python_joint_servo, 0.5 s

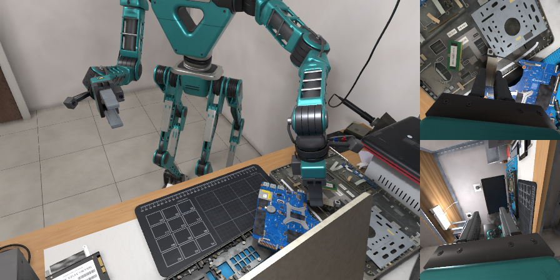R joints 23 -2 -13 89 -115 39 37, 601 6 925, 68 73 1, 0 1 -100, 43. L joints 69 44 -67 46 -124 82 94, 570 513 794, 5 31 -95, 100 4 7, 22. Torso joints 134. Camera 1094 399 1319, -75 -23 -62, -31 95 4
right.servo_j([0.404, -0.029, -0.225, 1.558, -2.016, 0.674, 0.637])
right.gripper.move(0.043)
left.servo_j([1.197, 0.774, -1.173, 0.796, -2.164, 1.424, 1.641])
left.gripper.move(0.022)
torso.move(0.134)

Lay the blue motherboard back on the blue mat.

right.servo_j([0.404, -0.029, -0.225, 1.559, -2.016, 0.674, 0.637])
left.servo_j([1.166, 0.777, -1.174, 0.806, -2.169, 1.383, 1.663])
left.gripper.move(0.001)
